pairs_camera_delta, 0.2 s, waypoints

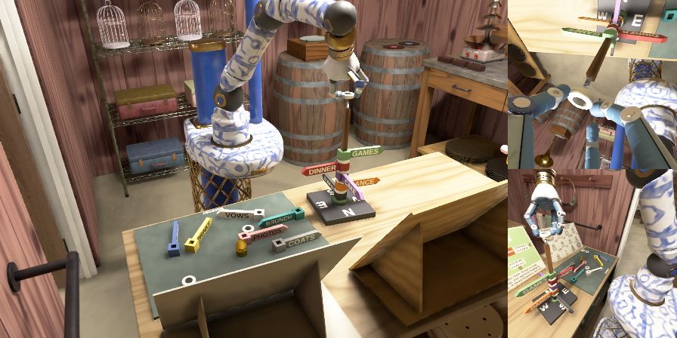R 246 -212 1088, 20 52 83, -97 -1 24, 42, tips 0 -41 148, -1 6 143, -35 21 147. Base. Camera 731, -4 -88 -48

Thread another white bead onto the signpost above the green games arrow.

position x=+2 y=+20 z=+8 rotation rx=+0.0 ry=-0.1 rz=+0.0 grip=-15 thumb thumb_x=+0 thumb_y=+6 thumb_z=-1 index index_x=+0 index_y=-6 index_z=-2 middle middle_x=+0 middle_y=+0 middle_z=+0 | base forward=+0 left=+0 turn_left=+0.0
